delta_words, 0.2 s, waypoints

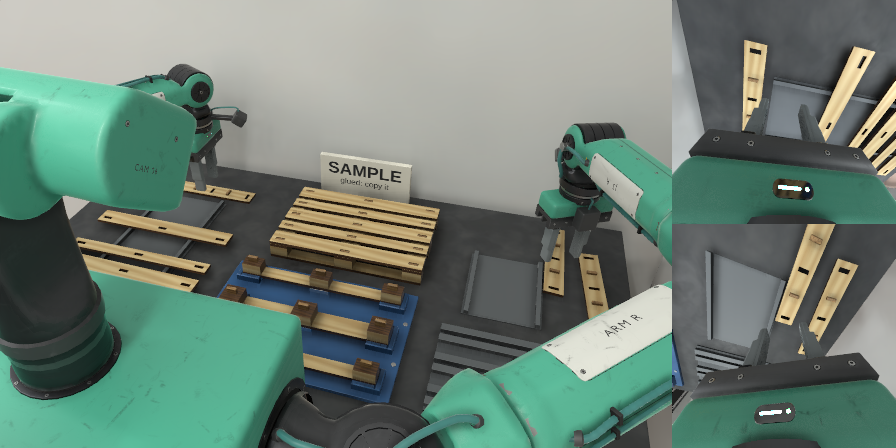R 385 646 771, -2 100 -1, 98 2 20, 45. L -284 654 1034, 1 100 -1, -28 0 -96, 45. Base. Camera 731, -1 60 80, 100 1 0

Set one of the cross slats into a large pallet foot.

R right 46 down 10 near 5 cw 15 L left 5 down 17 away 46 cw 1 B500500500
